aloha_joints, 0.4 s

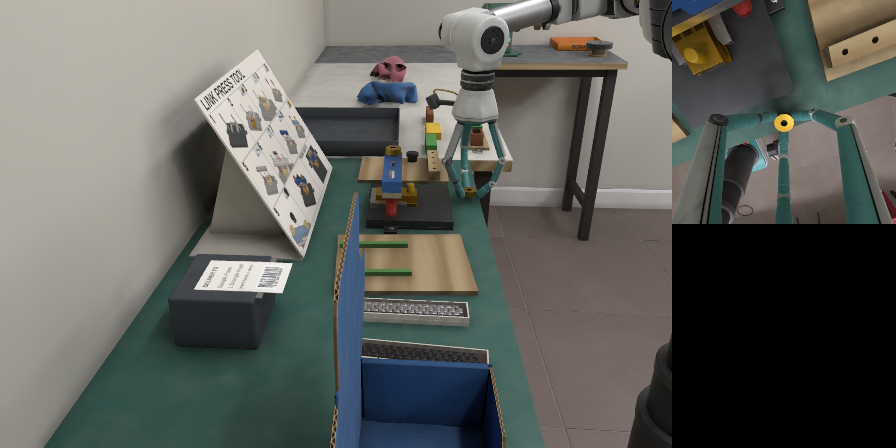R joints 81 96 -86 127 -95 81 -10, 324 -382 19, 0 0 -100, -75 -66 0, 24, tips 0 -18 198, 15 10 199, -16 9 199. Torso joints 281. Base. Camera 410 744 480, 14 -89 -43, -99 -15 -2
[1.410, 1.676, -1.500, 2.212, -1.664, 1.408, -0.181, 0.14, 0.000, -0.018, 0.198, 0.015, 0.010, 0.199, -0.016, 0.009, 0.199, 0.281, 0.000, 0.000, 0.000]

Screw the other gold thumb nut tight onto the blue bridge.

[1.470, 1.567, -1.384, 2.184, -1.580, 1.573, -0.459, 0.05, 0.000, 0.000, 0.192, -0.007, -0.004, 0.189, 0.008, -0.004, 0.190, 0.281, 0.000, 0.000, 0.000]
